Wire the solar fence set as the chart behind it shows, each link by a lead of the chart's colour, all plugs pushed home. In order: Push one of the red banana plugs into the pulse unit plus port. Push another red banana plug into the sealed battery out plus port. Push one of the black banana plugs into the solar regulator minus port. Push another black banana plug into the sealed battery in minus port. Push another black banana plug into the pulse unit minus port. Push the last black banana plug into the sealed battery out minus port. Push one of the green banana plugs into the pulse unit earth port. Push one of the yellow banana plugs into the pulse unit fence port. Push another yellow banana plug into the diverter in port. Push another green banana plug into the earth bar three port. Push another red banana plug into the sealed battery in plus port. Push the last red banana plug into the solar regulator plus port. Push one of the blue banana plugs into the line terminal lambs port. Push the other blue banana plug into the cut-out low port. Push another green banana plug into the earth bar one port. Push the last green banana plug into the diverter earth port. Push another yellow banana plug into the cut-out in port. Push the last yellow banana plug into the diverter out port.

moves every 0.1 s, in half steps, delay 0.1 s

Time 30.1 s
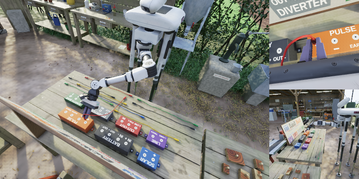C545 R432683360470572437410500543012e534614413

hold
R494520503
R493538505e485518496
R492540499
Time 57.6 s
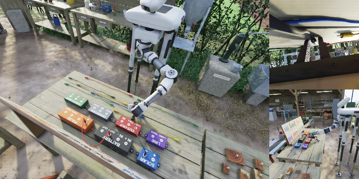C545 R518710414499567574400500498022e580635426

hold
hold
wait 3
R502486500
R499458496496500501500
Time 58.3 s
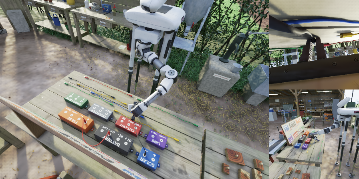C545 R518710414499567574400500498011e580635426

R497428492488502504500
R496412484477506505500e521426517
R491404465463508507500
R484402442453512511500
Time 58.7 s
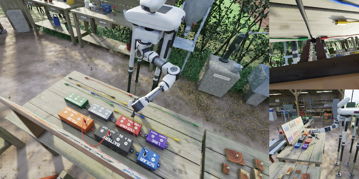C545 R518698412499573568400498500011e583626428

R476416419447512514500e502430514
R470434401447512512500e491444505
R466454390447512512500e483464496
R465470382445514512500e483478494
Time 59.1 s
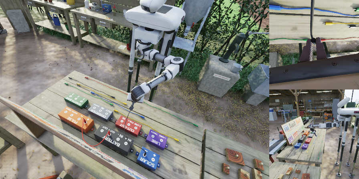C545 R513681397497592539401492510011e583611431

R463480378445514512500e485490492
R462486376445512512500e484498490
R460494376445512512500e484504488
R460500374443512514500e486512488
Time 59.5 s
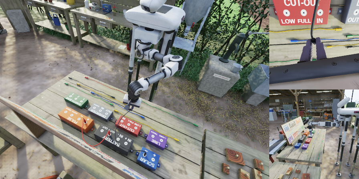C545 R507676376492599508403490521011e580609429

R458506375443512514500e486520486
R457510379445512512500e486530484
R458518389445512512500e488534484
R462522404445512512500e494536489
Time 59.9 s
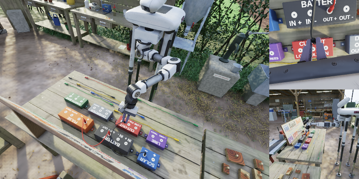C545 R498675348482593467406493534011e576612426

R470524428453510511500
R477522449465508509500
R486516472480504505500
hold
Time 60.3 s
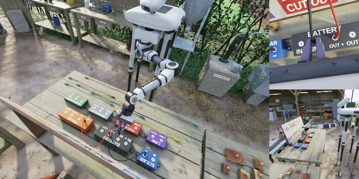C545 R491679332472576441409499542011e575619424

hold
hold
hold
hold
hold
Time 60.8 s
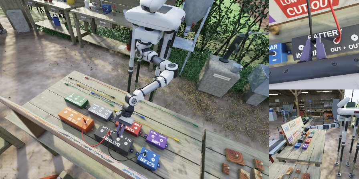C545 R491680331472574439409500542011e575621424

R502500500
hold
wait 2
R499520504
R499538506
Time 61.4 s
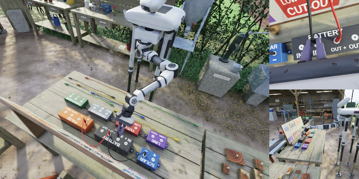C545 R491680331472574439409500542011e575621424

R496540503
R497524492e493512495
R497516492e491502495
R500514498
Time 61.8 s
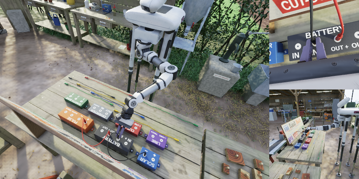C545 R490686331472574439409500542011e575625423

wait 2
R500508500
hold
R500510500
R500518500
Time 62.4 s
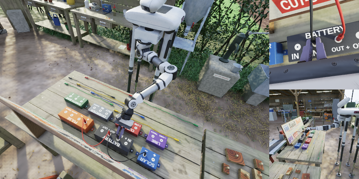C545 R490687331471574439409500542011e574624423

R500528500
R500530500
R500536500
hold
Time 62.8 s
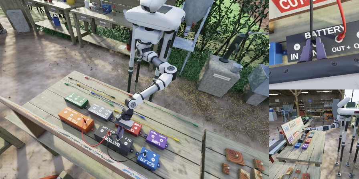C545 R490689331471573438409500543011e575626423

hold
hold
hold
R500512500
R500502500506500497511
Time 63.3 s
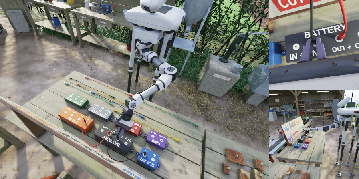C545 R490690331471572438410500543011e575627423

R500498500
hold
R500498500500500500500
R503498504
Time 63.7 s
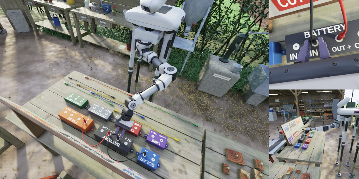C545 R490690331471574439410500543023e574626423

R508492517
R517484536502502498500e529478518
R525480561505508489500e536460525
R534480580507516481500e537442531
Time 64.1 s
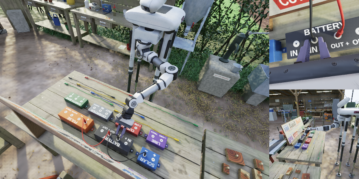C545 R492688334471574439410500543022e577625424

R537486602512524468500e531428534
R541490615514530460500e523420535
R540494626516534455500
R538500626518534453500e518456528
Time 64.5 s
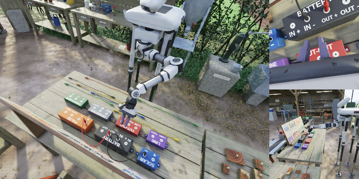C545 R499685353479583448419514556022e584611431

R530502627518534453500e513478518
R522504628518534453500e505490507
R506504628518534453500e488502490
R490504627518534453500e464498473
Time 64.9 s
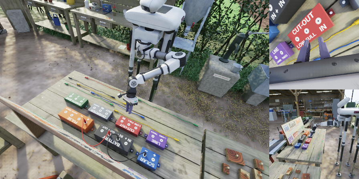C545 R505685379496592461442530576022e587605436

R467502622518534453500e430496451
R450500616518534453500e402504435
R430498607518534453500
R417500597518534453500
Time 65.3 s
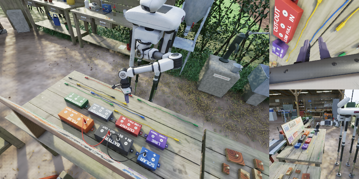C545 R500685404518594470472534590022e575604427

R407500588518534453500e314496443
R403504584518534453500e299492466
R402514580516534455500e300510484
R404526576516534455500e304528501
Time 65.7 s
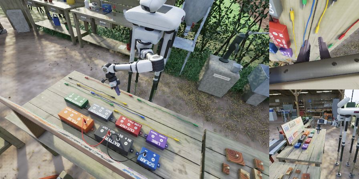C545 R482686422542587474505527596022e539604416

R416540562516534455500e317530520
R430548548516532457500e336520537
R450548531513528464500e372518540
R466542519510522472500e413526530
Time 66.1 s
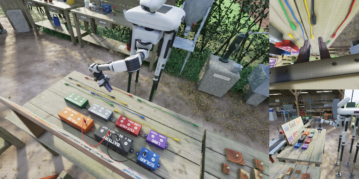C545 R465693435561574471533509594022e502609419

R485526506506512485500e456520516
hold
R500502500
hold
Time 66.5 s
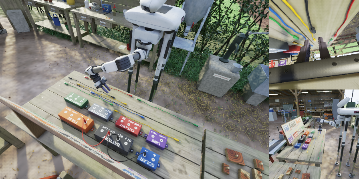C545 R460699438568566468543500590022e490612423

hold
hold
R500498498
R498498498
hold
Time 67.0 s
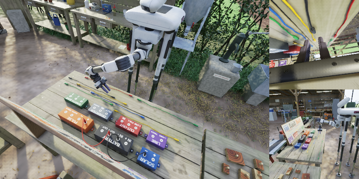C545 R460699438567567468543500590022e490612423

hold
hold
R517512494494500503500
R534528485491498505500
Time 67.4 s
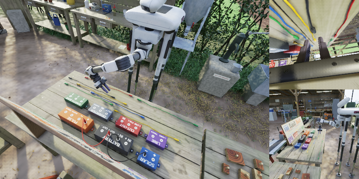C545 R460699438567567468543500590022e490612423

R544542480485496508500
R540546482481496509500
R527540488483498508500
R513530494487498506500e494510501
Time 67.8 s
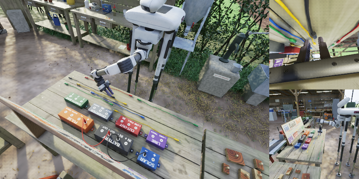C545 R468707434564566462541513590022e494614421

R506516497492498503500e492502503
hold
hold
R500502500500500502478
hold
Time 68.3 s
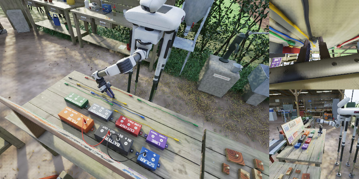C545 R469710434563566459540518590022e493615421

hold
hold
hold
hold
R500478500
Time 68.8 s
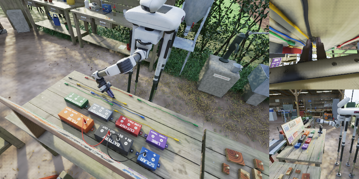C545 R469710434563566459539518590012e493615421

R502454500
R508424499
R522410495e541430502
R547400487e565414503
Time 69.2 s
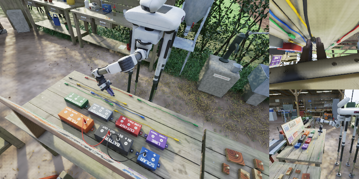C545 R470702434562567459540518590012e496610421

R576404481e593410503
R604426475e617434498
R621452471e636462493
R631476467e647486493
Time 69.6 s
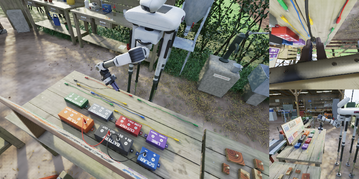C545 R484683430562567459540519590012e514593421

R632490465500498500500e656500500
R633498467497494508500
R633500467494488517500
R628500460492480527500
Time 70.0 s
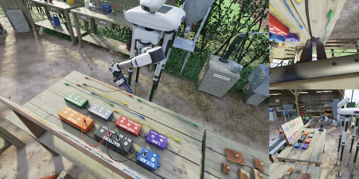C545 R510680423561568460538520590012e546591422

R610500450491476536500
R538498438489474540500e629534556
R454494434489474540500e564586493
R393494440489474540500e497588450
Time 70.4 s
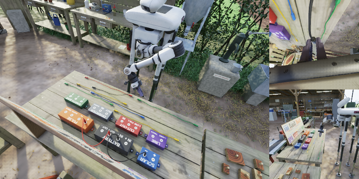C545 R530679413550578463518532593012e579589438

R371496456488474540500e456558444
R366496466488474540500e438542446
R364496469488474542500e437536452
R364496467490474542500e435534457
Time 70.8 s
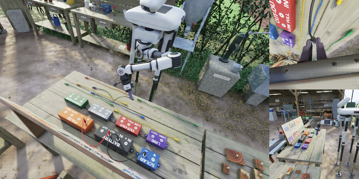C545 R510678404536587465493540592012e573603427

R364496469490474542500e434532461
R364494469488474542500
R364494467488474542500
R362496467488474542500
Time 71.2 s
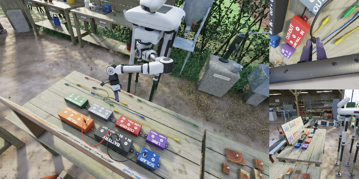C545 R479677397514592463461540583012e560610419

R362496467488474542500e420534475
R363498463488474542500e423528481
R367500456488474542500e423532485
R371508446488474542500e426540488
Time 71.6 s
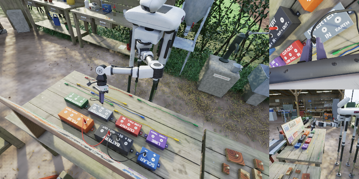C545 R451676389496590457436531571012e544617413

R378514434488474542500e428544492
R395520428488474542500e443550496
R417522427488474542500e457550498
R444524435489478536500
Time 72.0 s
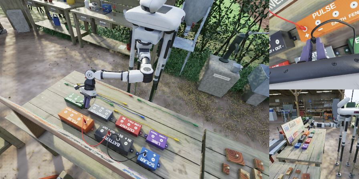C545 R427679377480583448418514555012e529625412

R464520446490482528500
R481514468494490515500
R492504489497496507500
hold
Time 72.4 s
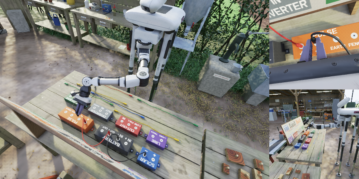C545 R419683367472575440410501543012e525634412

R502500500
hold
hold
hold
